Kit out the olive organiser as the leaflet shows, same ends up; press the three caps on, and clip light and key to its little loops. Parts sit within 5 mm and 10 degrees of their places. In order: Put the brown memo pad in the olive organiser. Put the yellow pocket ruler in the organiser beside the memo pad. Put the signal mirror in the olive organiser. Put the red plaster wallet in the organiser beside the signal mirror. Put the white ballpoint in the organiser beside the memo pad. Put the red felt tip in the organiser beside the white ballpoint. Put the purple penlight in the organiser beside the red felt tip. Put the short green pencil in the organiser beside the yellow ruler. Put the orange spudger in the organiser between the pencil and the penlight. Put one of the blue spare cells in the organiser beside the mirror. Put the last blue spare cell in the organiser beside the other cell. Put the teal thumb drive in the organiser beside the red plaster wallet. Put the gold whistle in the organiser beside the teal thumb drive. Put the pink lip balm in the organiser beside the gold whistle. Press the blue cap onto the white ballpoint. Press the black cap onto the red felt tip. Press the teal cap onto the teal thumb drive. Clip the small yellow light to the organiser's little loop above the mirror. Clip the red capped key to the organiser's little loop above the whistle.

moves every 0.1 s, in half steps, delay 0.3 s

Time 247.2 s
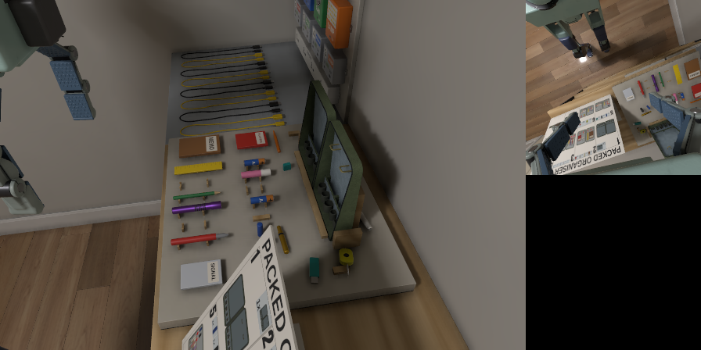C543 R447568323499600500500500600138e365486297

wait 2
R501502503
R502506505504502500500
R502512510506504501500
R503516513508506502500
R504520518511506501500
R505522521512508499500
R506526523513510500500
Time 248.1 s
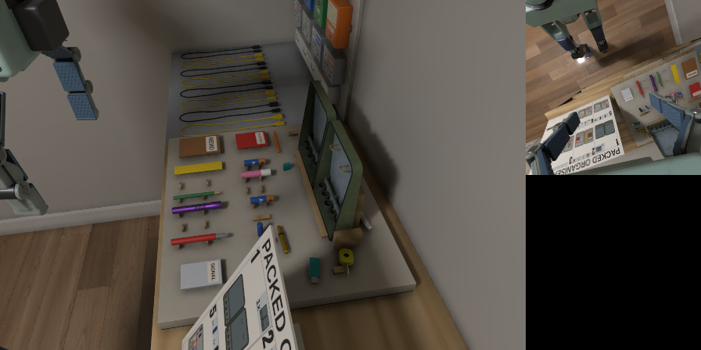C543 R447569324499600502502498600138e365486297

R510528525517512502500e513502496
R512532526519514503500e515502492
R512532526520518501500e513502491
R512530530521520502500e513502493
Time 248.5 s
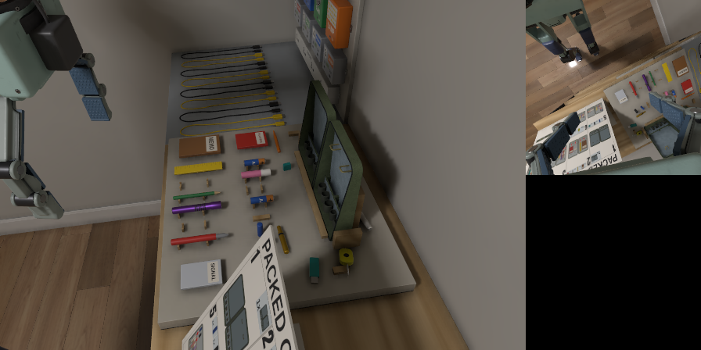C543 R448574329499599511508489599138e367486297

R517530529523522503500e515502492
R521532526524526501500e516502490
R524530523524530501500e515502487
R524528519526532502500e517504484
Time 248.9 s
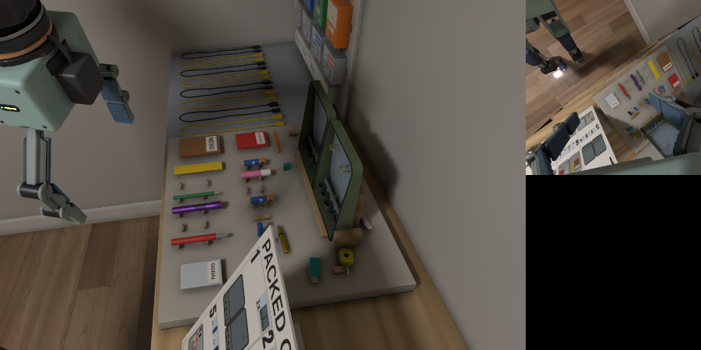C543 R451581335500597526521475595138e370487296

R530528512526536502500e516504481
R532526507524538501500e515504479
R535524502523542503500e514504476
R536522491525544504500e513504473
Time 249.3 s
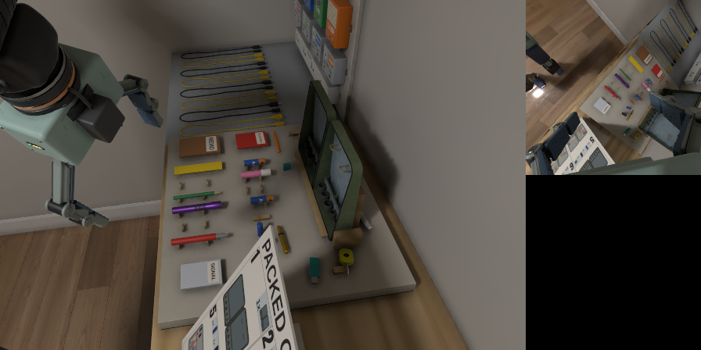C543 R456588340506590542541459582138e374488293

R538520481524546505500e511504470
R536520473521548506500e508504466
R533520465520550505500e504504464
R531520455517552506500e501504462
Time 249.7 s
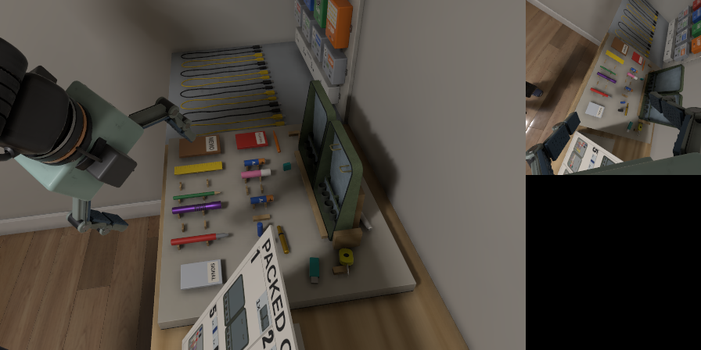C543 R464594341519582554564448556138e378489288

R526522448516552508500e499504462
R521524441515552510500e496504462
R514522436513550509500e492504462
R513518428508548506500e487504462
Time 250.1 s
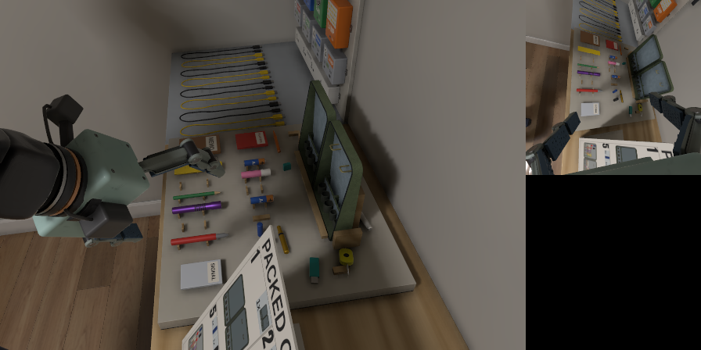C543 R471598333537575555581445520138e380490280

R524510416494544499500e483502467
R530502403478540491500e480500472
R525492401473538491500e476500477
R510488413484544501500e475500479
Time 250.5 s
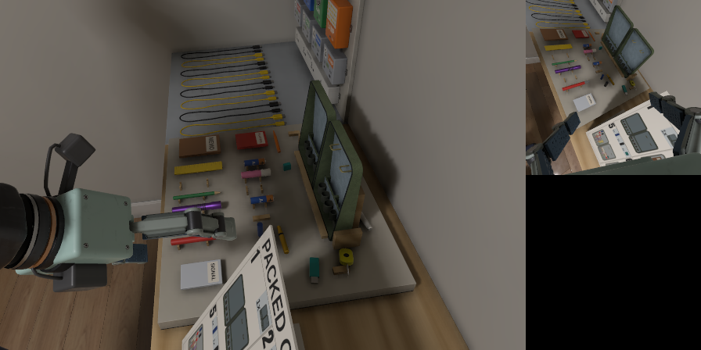C543 R476603317554573543584450479138e377491270

R504476437509556504500e476502477
R495478462529562510500e477502475
R489478472536560509500e476502477
R484478479535558511500e477502479
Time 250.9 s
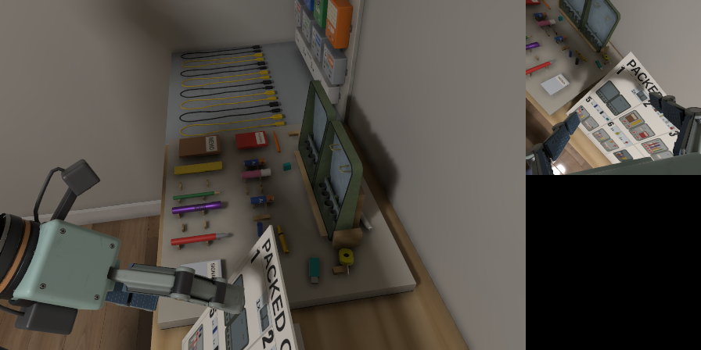C543 R480601297565575514573445459138e372491264

R480482486533552510500e476502481
R478484491530546511500e477502484
R475486492528540512500e478502487
R475488496524534510500e479502487
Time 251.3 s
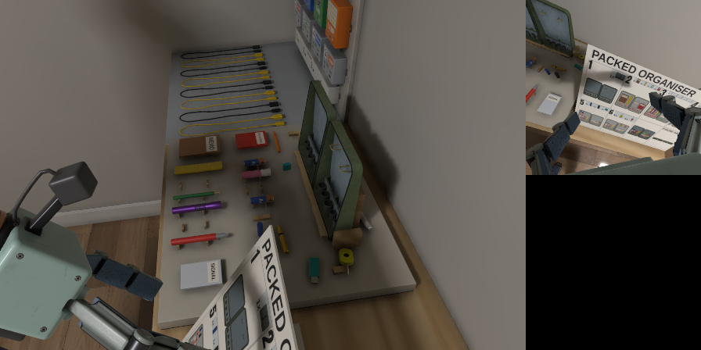C543 R477596291563578504548466419138e366492260

R476490499521530508500e481502488
R479492501516526508500
R484492501513520506500
R488494501511514505500
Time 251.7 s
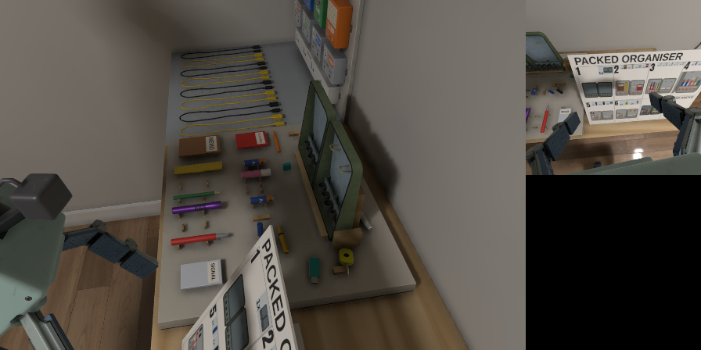C543 R472593290558582502523487403138e362492257

R491496500507510504500
R496498500
hold
R500500500500500500500
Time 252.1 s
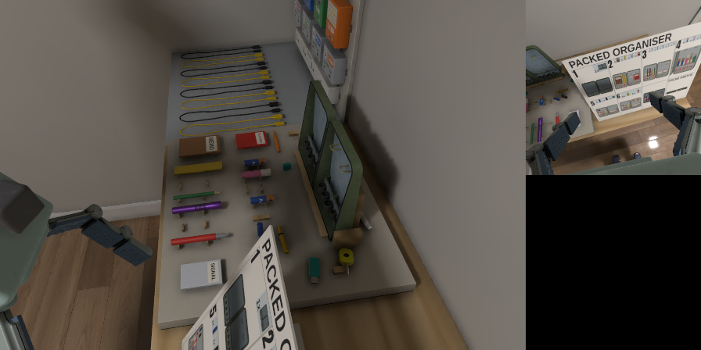C543 R468592290555584502510496401138e360492256

hold
hold
hold
B501503501
B502507502
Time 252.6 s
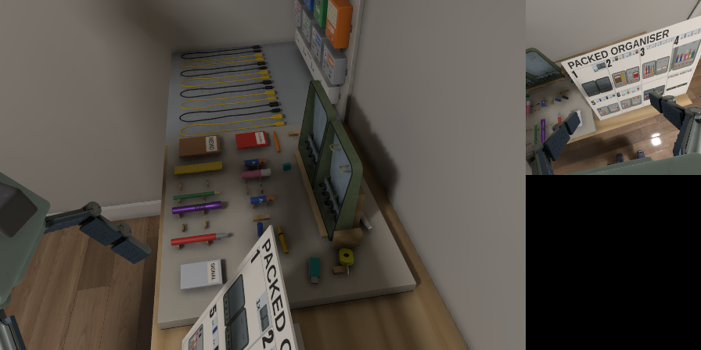C543 R468592290554584502507498400138e359492256

B503511503
B503514504
B504518505
B505522506
B507526507
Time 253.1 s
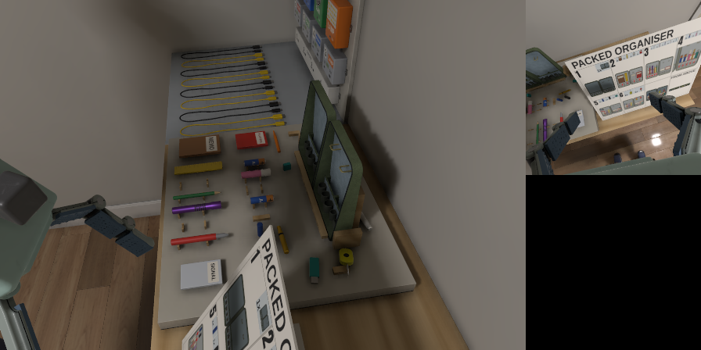C543 R469592293554584502508498400138e360492259

B507528508
B507530508
B508533509
B509535510
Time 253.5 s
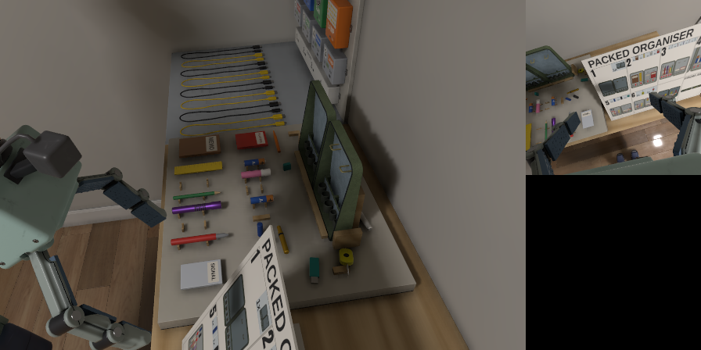C543 R471592307554584504510498401138e364492272

B509536510
B509537510
B509538510
B509538511
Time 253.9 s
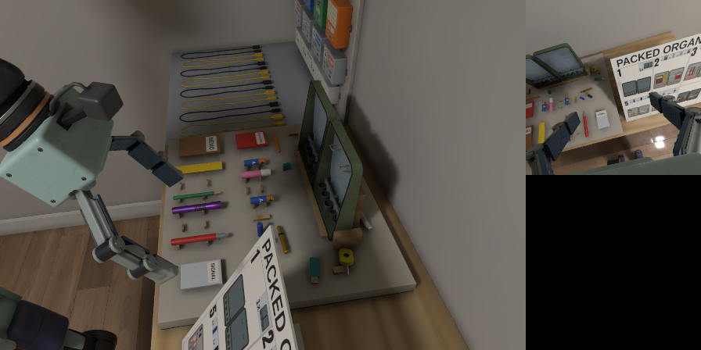C543 R474592323554584505513498401138e367492283

B509538511
B509537510
B509535509
B508534509
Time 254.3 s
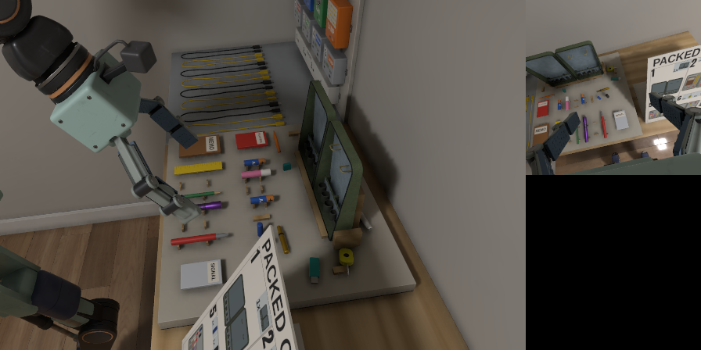C543 R477592343554584506516498401138e371492300

B508532509
B507530509
B506526508
B506523506
